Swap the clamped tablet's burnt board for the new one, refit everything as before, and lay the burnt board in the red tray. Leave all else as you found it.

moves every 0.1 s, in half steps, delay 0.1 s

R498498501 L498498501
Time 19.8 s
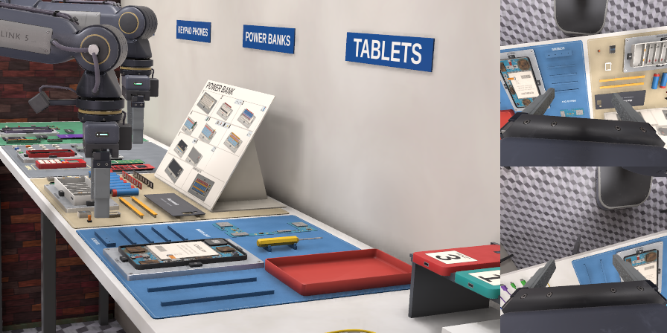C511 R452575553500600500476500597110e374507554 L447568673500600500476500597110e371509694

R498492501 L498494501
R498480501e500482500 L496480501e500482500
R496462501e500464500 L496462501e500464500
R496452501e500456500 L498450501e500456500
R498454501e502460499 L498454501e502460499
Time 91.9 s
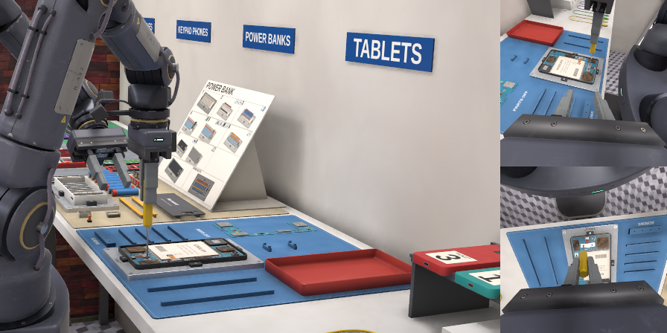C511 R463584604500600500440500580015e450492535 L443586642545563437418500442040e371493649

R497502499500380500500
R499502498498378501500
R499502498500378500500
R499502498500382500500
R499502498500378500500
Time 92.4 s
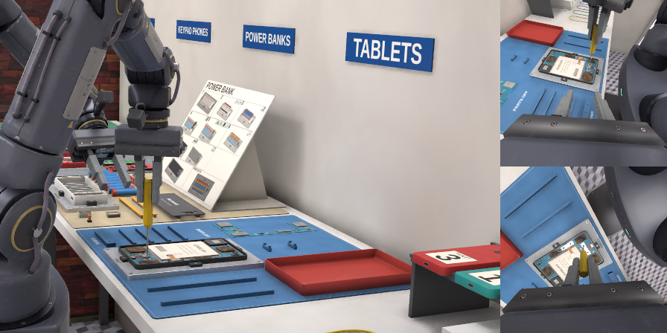C511 R463584604500600500402500480015e456494533 L443586642545563437418500442040e371493649

R497502499500380500500
R497502497500378500500
R497502497500380500500
R499502496500382500500
R499502496500380500500
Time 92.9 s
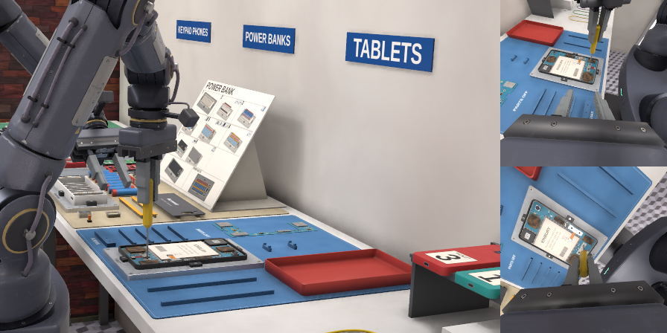C511 R463584604501600500474500403015e462497532 L443586642545563437418500442040e371493649

R499502498500378500500
R499502498500380500500
R499502498500380500500
R499502498500380500500e538524494
R499502498500378500500
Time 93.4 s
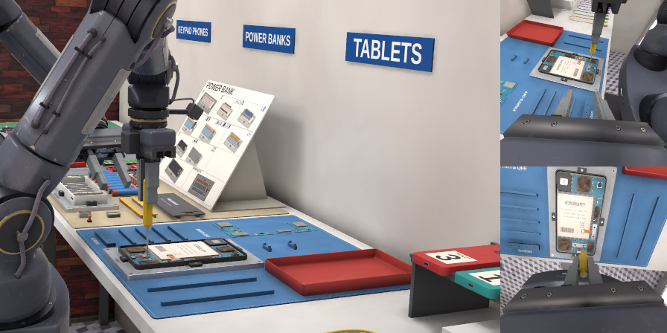C511 R463584604501600500576499434015e470501530 L443586642545563437418500442040e371493649

R499500498500394500500
R499494498500474500500
R499488498500556500500
R497490499500598500500
R497494499502616499500
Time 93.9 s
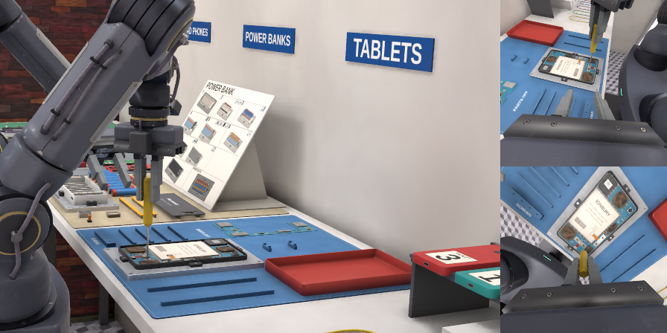C511 R463583604500600500583499444015e470501530 L443586642545563437418500442040e371492649

R499498498502616499500
R499498498500616500500
R499498498500616500500
R498500501502616499500
R497500499502620499500
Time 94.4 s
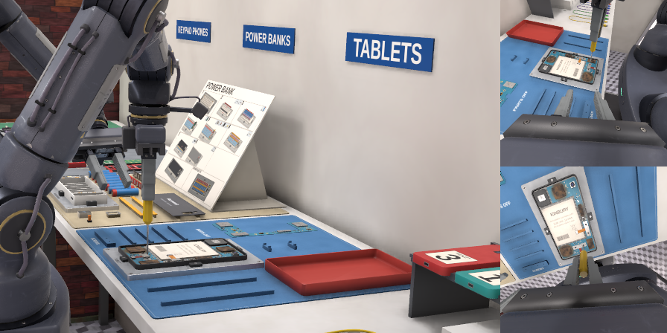C511 R463583604500600500498500400015e462497531 L443586642545563437418500442040e371492649

R499498498500616500500
R499498498500616500500
R499498498500616500500
R499498498500618500500
R499498498500620500500
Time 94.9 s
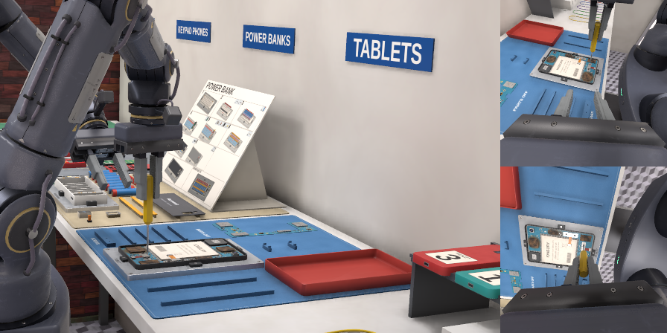C511 R463583604500600500410500457015e456494533 L443586642545563437418500442040e371492649

R499500498502620499500
R499500498502620499500
R499498498500618500500
R499498498500616500500
R499498496500618500500
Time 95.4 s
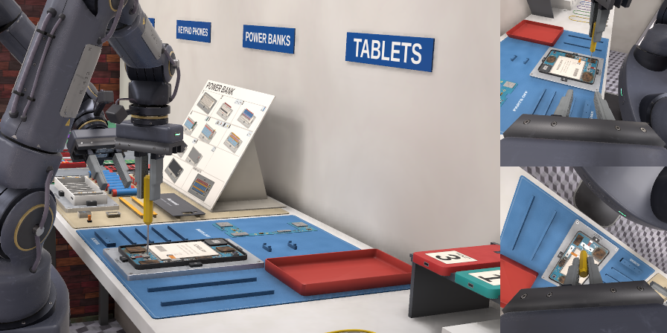C511 R463583604500600500422501563015e451492534 L443586642545563437418500442040e371492649

R499498496502610499500
R499498498502568499500
R497500499500524500500
hold
hold
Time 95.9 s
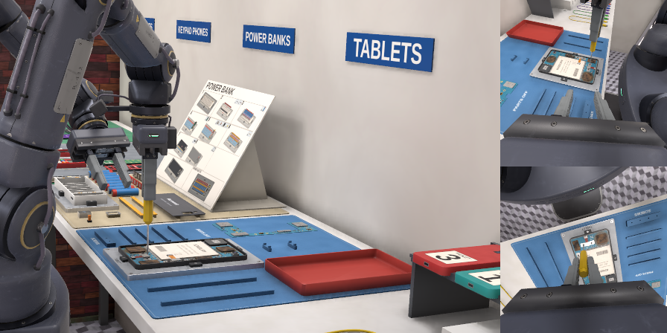C511 R463583604500600500475500597015e448491535 L443586642545563437418500442040e371492649

R499500496500528500500
R499502496502558499500
R499502498502570499500
R499502498500564500500
R499504498500540500500
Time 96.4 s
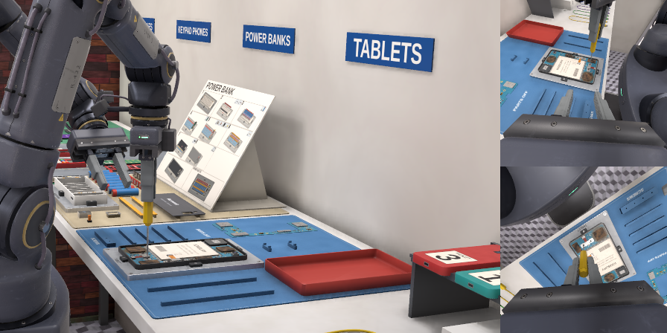C511 R463584604500600500521500598015e446491536 L443586642545563437418500442040e371492649

R499506498500506500500
R497504499500452500500
R497504499500404500500
R497504499500384500500
R497504499500382500500
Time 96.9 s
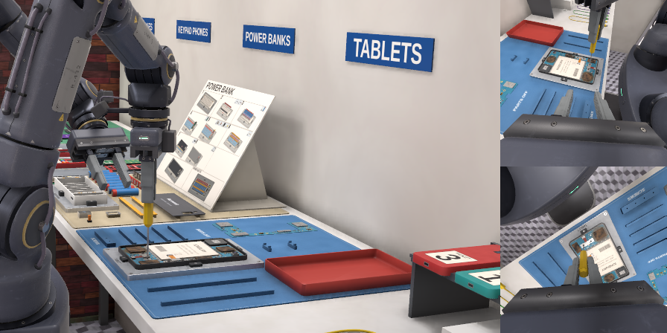C511 R463584604501600500471500596015e448491535 L443586642545563437418500442040e371492649

R497504499498378501500
R499504496498378501500
R499504496499380503500
R499504496498378501500
R499504496498380501500
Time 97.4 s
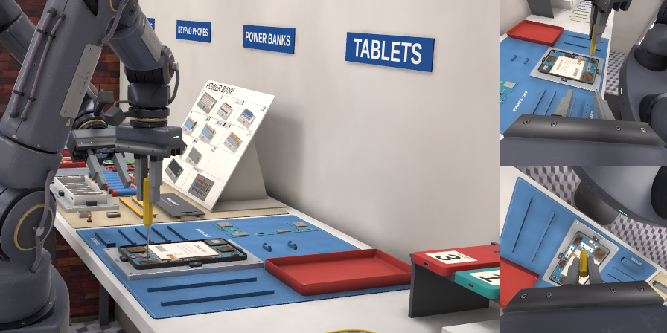C511 R463584605500600500404500526015e454493534 L443586642545563437418500442040e371492649

R499504496500378500500
R499504496500378500500
R499504496499380498500
R499504496499378498500
R499504496498376501500
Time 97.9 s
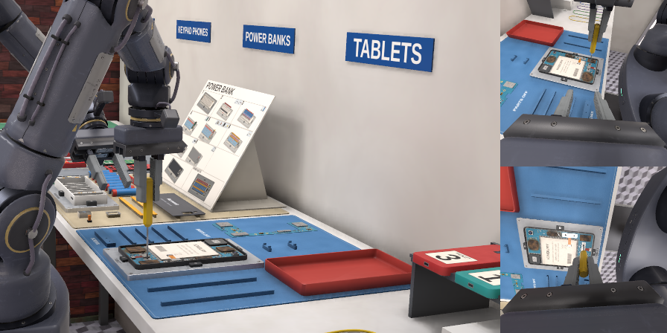C511 R463584604501600500434501425015e460496532 L443586642545563437418500442040e371492649

R499504498498378501500
R499504496500380500500
R499504496500378500500
R499504496500390500500
R499498498500430500500
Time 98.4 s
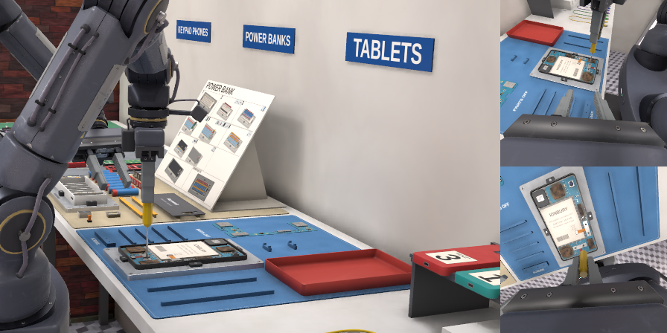C511 R463584604500600500539500408015e466499531 L443586642545563437418500442040e371492649

R499492498500472500500
R499490498
hold
hold
hold
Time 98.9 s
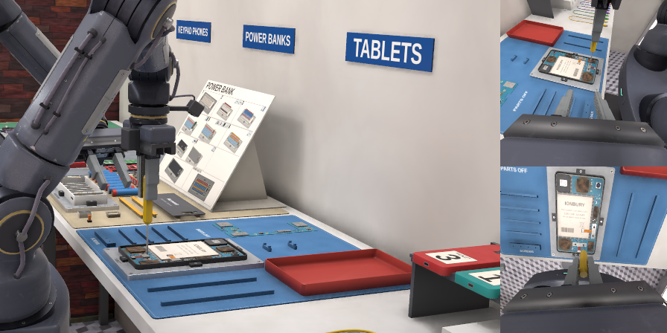C511 R463583604500600500557500418015e467499530 L443586642545563437418500442040e371492649

R501496497500548500500
R503494497500596500500
R506494498502612499500
R509496497502612499500
R513496495500612500500
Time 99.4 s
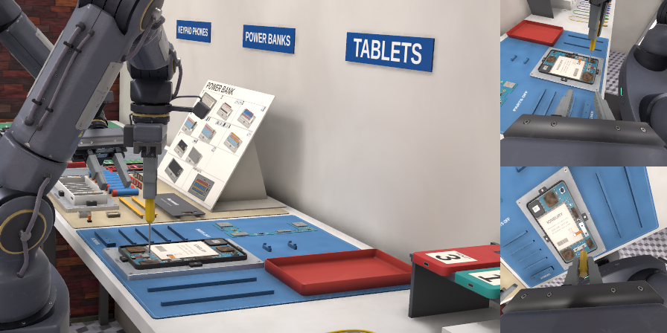C511 R464582604500600500483500401015e462497530 L443586642545563437418500442040e371492649

R517498494500616500500
R517500494500612500500
R517498494500614500500
R517500494500616500500
R517502494502614499500
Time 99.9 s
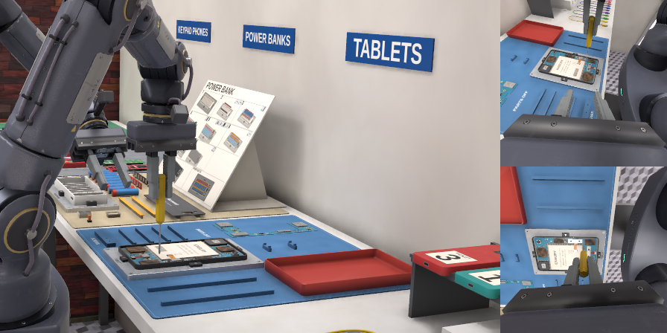C511 R469582603500600500405500469015e457494531 L443586642545563437418500442040e371492649

R515502494499612498500
R512502493500612500500
R509504495500616500500
R505504496502604499500
R501502497502566499500
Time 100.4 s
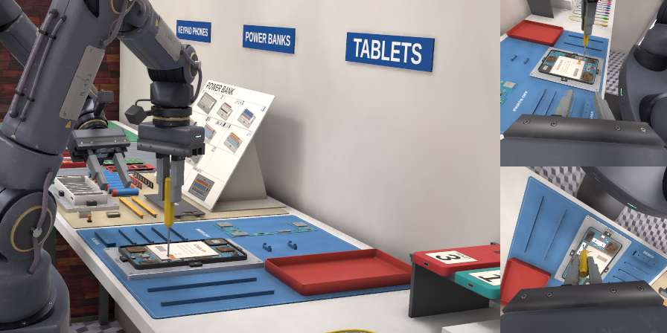C511 R473583602500600500426500567015e453493533 L443586642545563437418500442040e371492649

R499500496500526500500
hold
hold
hold
R499502498500540500500
R499504498500574500500
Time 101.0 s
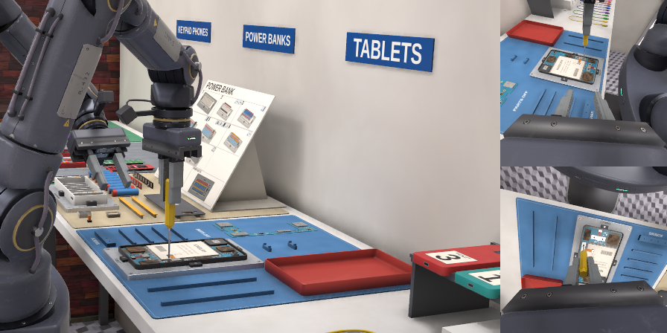C511 R473583602500600500437500577015e452493533 L443586642545563437418500442040e371492649

R497508499500554500500
R497510499
R499508498500488500500
R499506498500470500500
R499506498500448500500
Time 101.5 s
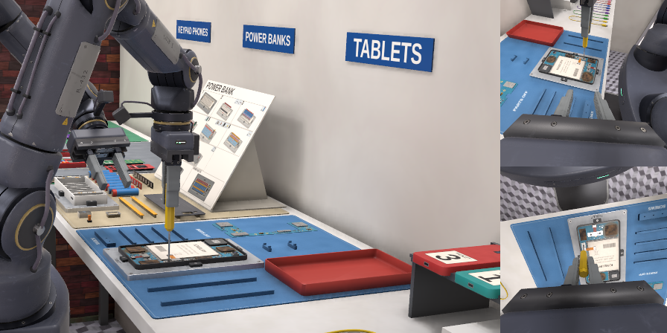C511 R473585602500600500458500591015e452493534 L443586642545563437418500442040e371492649

R499506498500428500500
R499506498500408500500
R497506499500392500500
R497506499500390500500
R497504499500386500500
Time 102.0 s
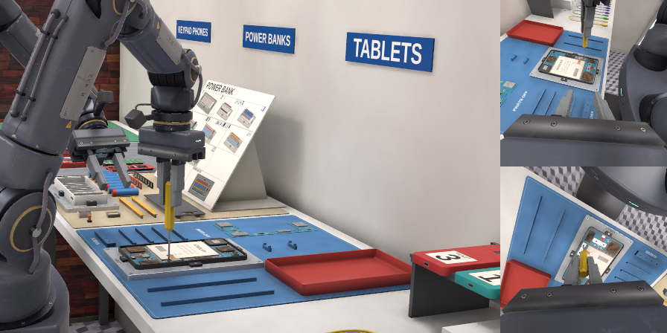C511 R473585602500600499406501535015e456494533 L443586642545563437418500442040e371492649

R497504499500384500500
R497504497500386500500
R499504496501388502500
R499502496501388502500e527514488
R499502498500388500500
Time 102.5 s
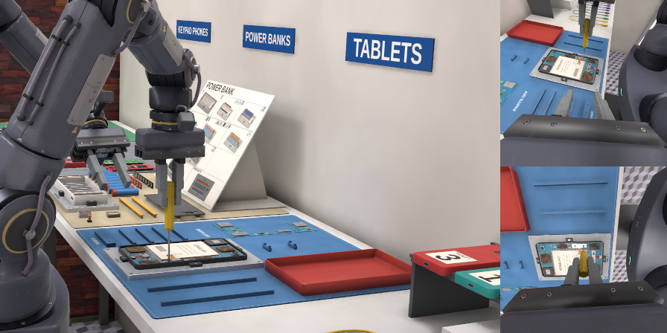C511 R473585602501600500430500429015e461497530 L443586642545563437418500442040e371493649

R499502498500386500500
R499502498500386500500
R499502496500386500500
R499502496500386500500
R499502496500388500500
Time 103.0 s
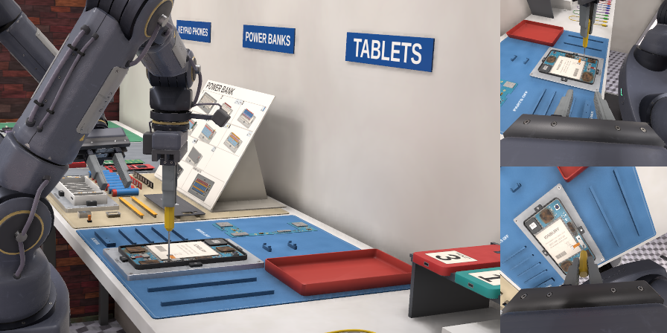C511 R473585602501600500518500402015e468500528 L443586642545563437418500442040e371493649

R499502496500388500500
R499502498500384500500
R499502498500388500500
R499500498500402500500
R499494498500474500500
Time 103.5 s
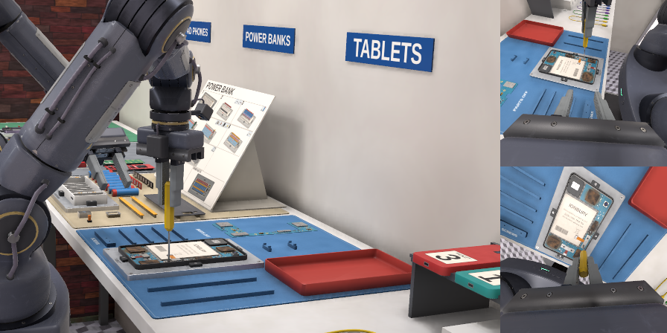C511 R473585601501600500594499465015e474505526 L443586642545563437418500442040e371493649

R499488498500556500500
R497490499502600499500
R497496499502614499500
R499498498500618500500
R498498501500618500500
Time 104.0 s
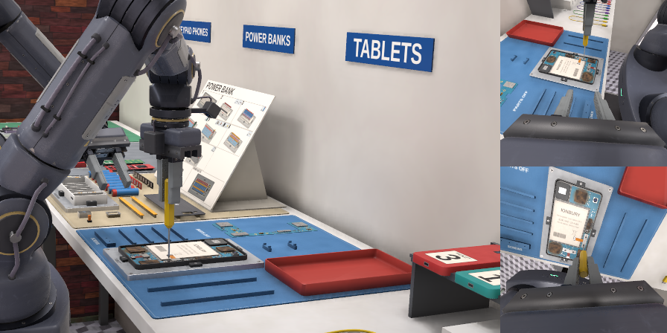C511 R473583601501600500544500410015e468500527 L443586642545563437418500442040e371493649

R498498501502618499500
R497498499502618499500
R499498498500616500500
R499498498500616500500
R500500500500618500500
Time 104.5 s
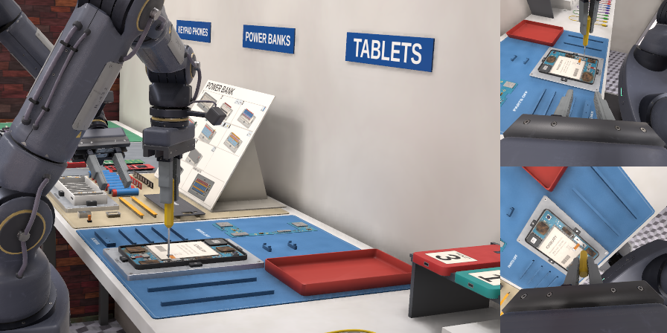C511 R473583602501600500447500415015e461496530 L443586642545563437418500442040e371493649

R499500498500616500500
R499498498500620500500
R499498498502616499500
R499498498502618499500
R499500498500618500500
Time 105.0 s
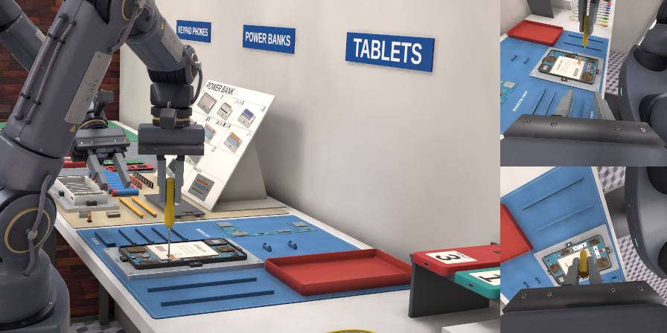C511 R473583602501600500400501509015e456494532 L443586642545563437418500442040e371493649

R499500498500618500500
R501498497500616500500
R499498496500618500500
R499498496502608499500
R499500498502568499500
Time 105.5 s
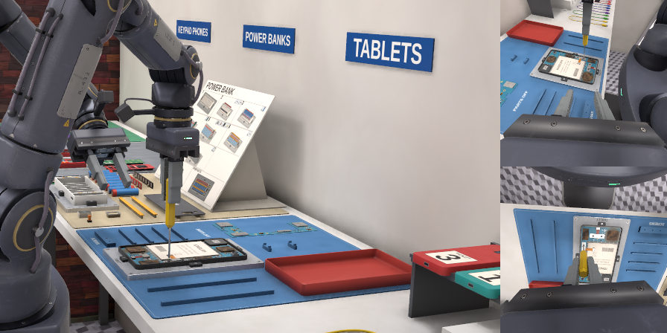C511 R473583602500600499464501593015e451492534 L443586642545563437418500442040e371493649

R499500498500524500500
hold
hold
R497500499500530500500
R497500499500560500500
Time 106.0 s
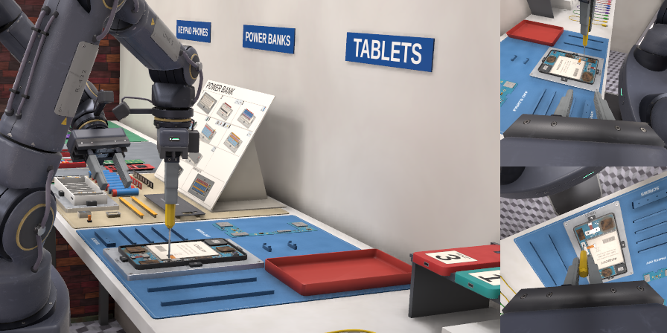C511 R473583602500600500486500599015e451492534 L443586642545563437418500442040e371493649

R497502499502568499500
R499502496502564499500
R499504496500540500500
R499506498500504500500
R499504498500452500500
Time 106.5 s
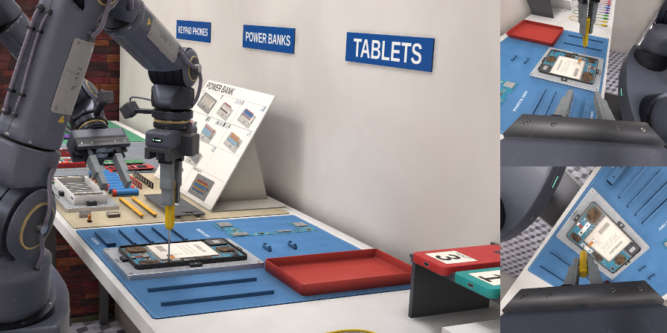C511 R473585602500600500535500594015e449492535 L443586642545563437418500442040e371493649

R499502498500406500500
R497502499500384500500
R498502501500382500500
R497502499500380500500
R497502499500382500500
